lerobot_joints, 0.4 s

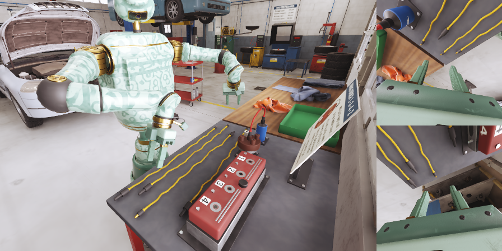R joints 85 46 -98 111 112 -126 31, 421 -284 205, 3 -41 -91, 98 -15 10, 50. L joints 81 53 -87 110 125 -136 46, 407 326 230, -11 36 -92, -88 -47 -8, 50. Torso joints 416. Base. Camera 819 -580 588, -57 68 -46, 78 63 -2
{"right_j1.pos": 85.0, "right_j2.pos": 46.1, "right_j3.pos": -98.1, "right_j4.pos": 111.4, "right_j5.pos": 112.0, "right_j6.pos": -125.6, "right_j7.pos": 31.0, "right_grip.pos": 45, "left_j1.pos": 80.9, "left_j2.pos": 53.3, "left_j3.pos": -87.3, "left_j4.pos": 110.0, "left_j5.pos": 125.1, "left_j6.pos": -136.3, "left_j7.pos": 46.2, "left_grip.pos": 46, "t1.pos": 415.6, "forward.pos": 0.0, "left.pos": 0.0, "turn_left.pos": 0.0}

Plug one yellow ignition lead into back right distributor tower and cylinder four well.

{"right_j1.pos": 77.9, "right_j2.pos": 39.0, "right_j3.pos": -98.9, "right_j4.pos": 107.8, "right_j5.pos": 101.1, "right_j6.pos": -125.3, "right_j7.pos": 18.5, "right_grip.pos": 45, "left_j1.pos": 65.7, "left_j2.pos": 58.0, "left_j3.pos": -78.5, "left_j4.pos": 102.4, "left_j5.pos": 102.8, "left_j6.pos": -128.1, "left_j7.pos": 15.0, "left_grip.pos": 46, "t1.pos": 416.1, "forward.pos": 0.0, "left.pos": -0.1, "turn_left.pos": 0.0}
